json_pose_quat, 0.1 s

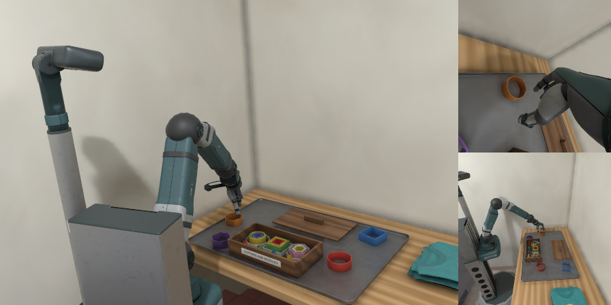R 628 51 89, 6 -17 -98, 95 31 1, 42, tips 15 8 124, 15 86 125, 7 43 74. Camera -779 -575 780, 87 40 -29, 39 -92 -8
{"arm": {"position": [0.628, 0.051, 0.089], "rotation": [0.075, 0.587, 0.805, -0.050], "gripper": 0.042, "thumb": [0.015, 0.008, 0.124], "index": [0.015, 0.086, 0.125], "middle": [0.007, 0.043, 0.074]}}

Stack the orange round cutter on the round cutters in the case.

{"arm": {"position": [0.649, 0.082, 0.072], "rotation": [0.095, 0.539, 0.835, -0.061], "thumb": [0.016, 0.008, 0.124], "middle": [0.007, 0.043, 0.075]}}
